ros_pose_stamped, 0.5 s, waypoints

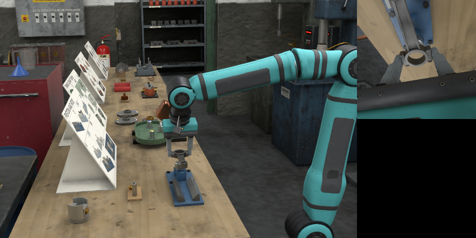R 371 329 95, 20 -13 -97, 53 85 -1, 58. Base. Camera -698 1214 603, 74 -61 -27, -64 -77 -2
pose: {position: {x: 0.3710, y: 0.3291, z: 0.0952}, orientation: {x: 0.274, y: 0.954, z: -0.036, w: 0.114}}
gripper: {position: 0.0576}
base: {forward: 0.0000, left: 0.0000, turn_left: 0.000}

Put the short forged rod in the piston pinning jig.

pose: {position: {x: 0.3708, y: 0.3297, z: 0.0872}, orientation: {x: 0.275, y: 0.954, z: -0.033, w: 0.115}}
gripper: {position: 0.0476}
base: {forward: 0.0001, left: 0.0000, turn_left: 0.000}
